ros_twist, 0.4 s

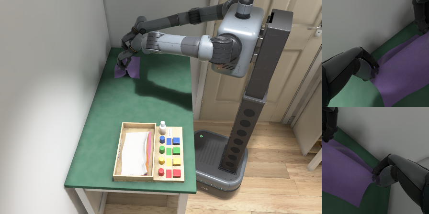R 764 -164 68, -1 0 -100, 92 39 -1, 0, tips 17 46 121, 25 58 124, 6 57 124, -13 53 121. L 692 9 68, -1 1 -100, -92 -38 0, 0, tips 17 -46 120, 25 -59 124, 6 -58 123, -13 -55 121. Base. Camera -38 1127 1051, 27 -64 -72, -92 -40 0

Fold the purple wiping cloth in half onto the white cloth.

right_twist: {linear: {x: 0.000, y: 0.000, z: 0.017}, angular: {x: 0.00, y: 0.00, z: 0.00}}
right_gripper: {position: 0.000}
right_thumb: {thumb_x: 0.000, thumb_y: 0.000, thumb_z: 0.000}
right_index: {index_x: 0.000, index_y: 0.000, index_z: 0.000}
right_middle: {middle_x: 0.000, middle_y: 0.000, middle_z: 0.000}
right_ring: {ring_x: 0.000, ring_y: 0.000, ring_z: 0.000}
left_twist: {linear: {x: 0.001, y: 0.000, z: 0.017}, angular: {x: 0.00, y: 0.00, z: 0.00}}
left_gripper: {position: 0.000}
left_thumb: {thumb_x: 0.000, thumb_y: 0.000, thumb_z: 0.000}
left_index: {index_x: 0.000, index_y: 0.000, index_z: 0.000}
left_middle: {middle_x: 0.000, middle_y: 0.000, middle_z: 0.000}
left_ring: {ring_x: 0.000, ring_y: 0.000, ring_z: 0.000}
cmd_vel: {linear: {x: 0.000, y: 0.000}, angular: {z: 0.000}}
